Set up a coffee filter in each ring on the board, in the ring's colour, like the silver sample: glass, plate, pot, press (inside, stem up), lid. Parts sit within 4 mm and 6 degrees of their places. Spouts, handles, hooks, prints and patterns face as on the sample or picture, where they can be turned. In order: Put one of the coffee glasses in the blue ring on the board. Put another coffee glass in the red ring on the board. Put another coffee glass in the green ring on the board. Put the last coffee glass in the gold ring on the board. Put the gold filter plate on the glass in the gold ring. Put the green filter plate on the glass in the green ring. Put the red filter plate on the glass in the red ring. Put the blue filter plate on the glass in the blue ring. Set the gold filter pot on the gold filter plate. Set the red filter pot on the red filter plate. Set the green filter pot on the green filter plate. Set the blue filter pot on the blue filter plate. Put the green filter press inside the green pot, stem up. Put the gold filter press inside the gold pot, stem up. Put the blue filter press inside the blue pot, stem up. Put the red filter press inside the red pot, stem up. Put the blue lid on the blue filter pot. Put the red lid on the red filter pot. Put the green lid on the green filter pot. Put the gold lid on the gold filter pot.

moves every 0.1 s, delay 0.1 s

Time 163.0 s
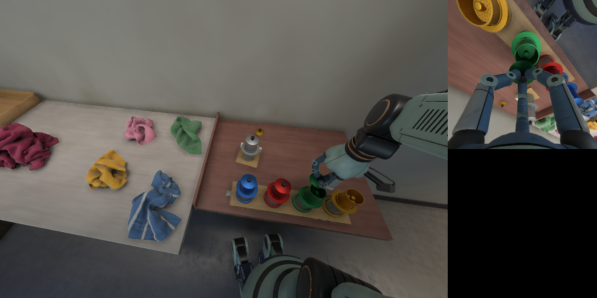C553 R579610302500600504401500489011t500488647i511507647m487507646e543507231

R502511495
R501506499
R500502500
hold
hold
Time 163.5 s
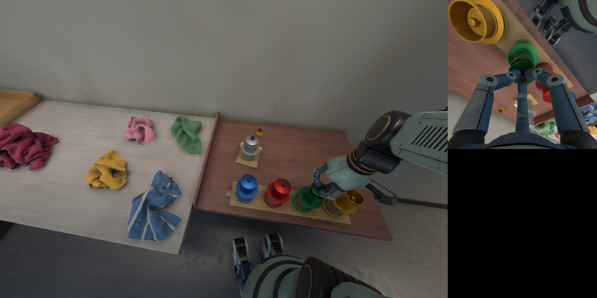C553 R580614298500600504401500489011t500488647i511507647m487507646e542507231

hold
R500502500
R501505501
R501507501
R500507501
R500505500
